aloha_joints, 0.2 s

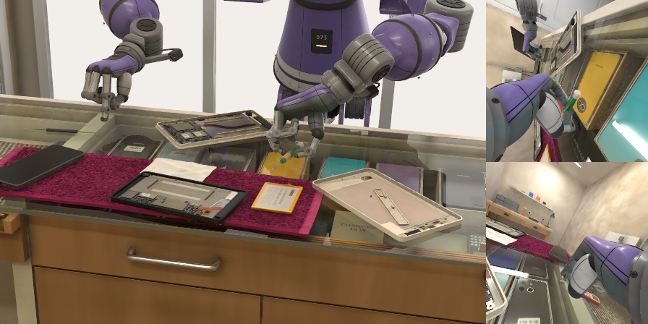R joints 125 64 -119 103 5 -48 112, 649 -342 35, 57 -2 -82, 78 -31 55, 0, tips 21 44 80, 18 46 124, 6 43 74, -10 40 66. L joints 107 21 -83 55 113 -50 -93, 687 15 1, 53 -13 -84, 23 97 0, 5, tips 18 -31 107, 19 -59 108, 6 -44 65, -10 -42 58. Torso joints 421. Camera 1964 187 538, -90 -18 -39, -20 98 2
[1.874, 0.360, -1.444, 0.959, 1.973, -0.878, -1.631, 0.06, 0.018, -0.031, 0.107, 0.019, -0.059, 0.108, 0.006, -0.044, 0.065, -0.010, -0.042, 0.058, 2.182, 1.124, -2.073, 1.806, 0.084, -0.832, 1.952, 0.00, 0.021, 0.044, 0.080, 0.018, 0.046, 0.124, 0.006, 0.043, 0.074, -0.010, 0.040, 0.066, 0.421]

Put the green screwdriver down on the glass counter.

[1.873, 0.360, -1.443, 0.958, 1.973, -0.878, -1.632, 0.14, 0.018, -0.026, 0.107, 0.018, -0.068, 0.108, 0.006, -0.044, 0.068, -0.010, -0.042, 0.061, 2.183, 1.123, -2.073, 1.806, 0.084, -0.832, 1.951, 0.00, 0.021, 0.044, 0.081, 0.017, 0.047, 0.125, 0.006, 0.043, 0.075, -0.010, 0.040, 0.066, 0.421]
